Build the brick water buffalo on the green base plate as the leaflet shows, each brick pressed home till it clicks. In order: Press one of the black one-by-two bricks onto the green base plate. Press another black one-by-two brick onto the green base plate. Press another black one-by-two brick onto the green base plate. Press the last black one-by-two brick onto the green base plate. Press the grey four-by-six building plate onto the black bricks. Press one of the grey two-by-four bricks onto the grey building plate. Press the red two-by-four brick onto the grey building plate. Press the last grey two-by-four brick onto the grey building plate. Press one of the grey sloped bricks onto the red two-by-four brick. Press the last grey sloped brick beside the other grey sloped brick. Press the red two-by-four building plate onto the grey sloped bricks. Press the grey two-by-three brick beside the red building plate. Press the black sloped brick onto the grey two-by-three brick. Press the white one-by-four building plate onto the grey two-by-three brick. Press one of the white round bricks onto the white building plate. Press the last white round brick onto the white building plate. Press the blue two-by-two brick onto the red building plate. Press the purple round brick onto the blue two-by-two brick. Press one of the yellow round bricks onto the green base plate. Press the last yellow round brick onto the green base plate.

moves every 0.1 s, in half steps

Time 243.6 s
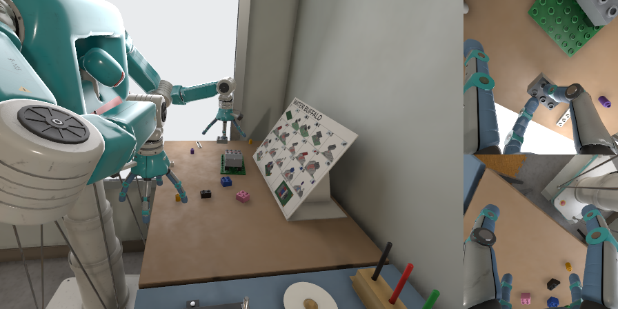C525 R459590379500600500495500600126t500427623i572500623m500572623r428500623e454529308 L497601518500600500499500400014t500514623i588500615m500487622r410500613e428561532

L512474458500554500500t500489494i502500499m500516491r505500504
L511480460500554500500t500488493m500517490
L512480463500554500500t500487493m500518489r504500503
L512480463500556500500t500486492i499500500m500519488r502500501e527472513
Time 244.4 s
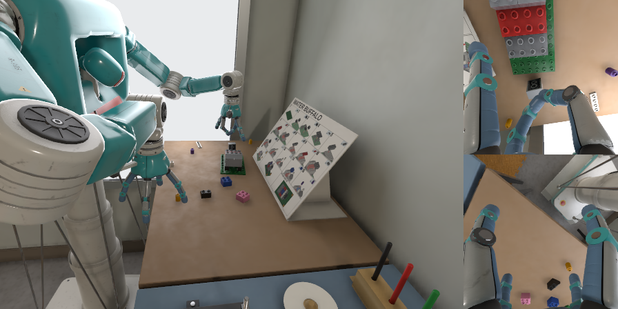C525 R459590379500600500495500600126t500427623i572500623m500572623r428500623e454529308 L503591501500600501422500438000t500506619i585500618m500498617r417500618e440552534

L511480460498554499500t500503505i512500491m500494507r487500491
L512480458498554499500t500502504
L513484457500552500500t500499503m500496505
L512496463501544498500t500495501m500502502
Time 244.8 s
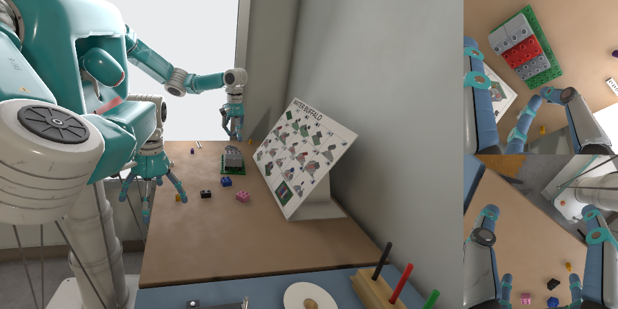C525 R459590379500600500495500600126t500427623i572500623m500572623r428500623e454529308 L505588493500600500405500470002t500508623i592500612m500493623r406500611e446548530

L504500480500524500500t500496500m500504500
L498498495500506500500t500490494i501500499m500515491r501500500
Lt500482487i498500502m500526480r503500503
Lt500481486i494500505m500528478r505500504
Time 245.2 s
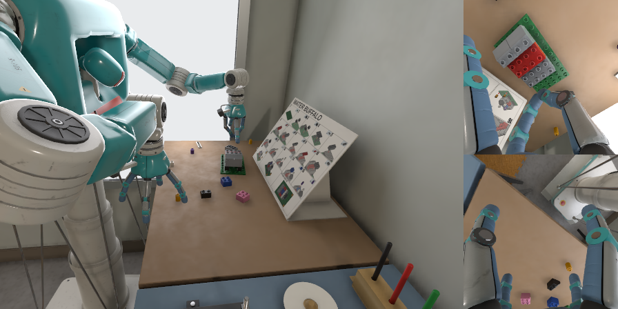C525 R459590379500600500495500600126t500427623i572500623m500572623r428500623e454529308 L506588489500600500401500485000t500504623i594500610m500495623r405500610e447547529

L498498499500500500500t500505499i498500502m500494501
Lt500507499i490500507
Lt500507499i493500505
Lt500508499i488500508m500494500
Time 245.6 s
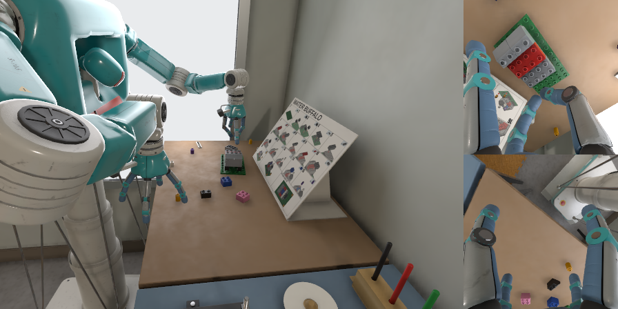C525 R459590379500600500495500600126t500427623i572500623m500572623r428500623e454529308 L506588489500600500401500485003t500508621i587500616m500492623r409500613e447547529

L500496500t500510501i487500507m500494500
Lt500512502i487500506m500494500
Lt500514502i487500506m500494500
Lt500512501i487500505m500494499
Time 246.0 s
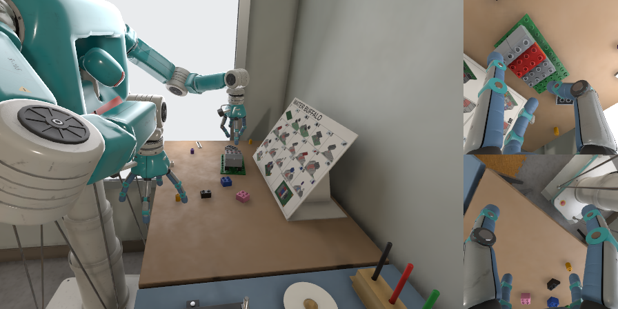C525 R459590379500600500495500600126t500427623i572500623m500572623r428500623e454529308 L506588489500600500401500485024t500522623i568500627m500485623r409500613e447547529

Li486500504m500494499
Li486500504m500494499
Li486500503m500492500
Li486500502m500491501
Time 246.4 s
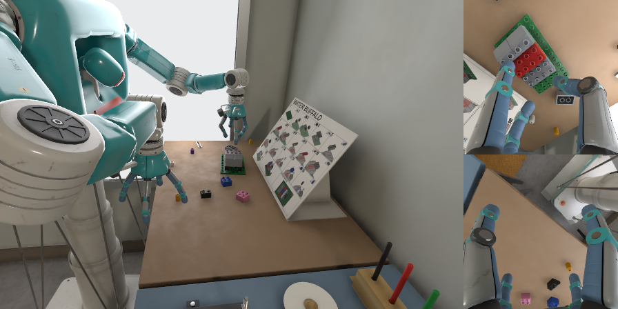C525 R459590379500600500495500600126t500427623i572500623m500572623r428500623e454529308 L506588489500600500401500485039t500530623i552500631m500478622r409500613e447547529

Li486500501m500492501
Li486500501
Li486500500
Li486500499
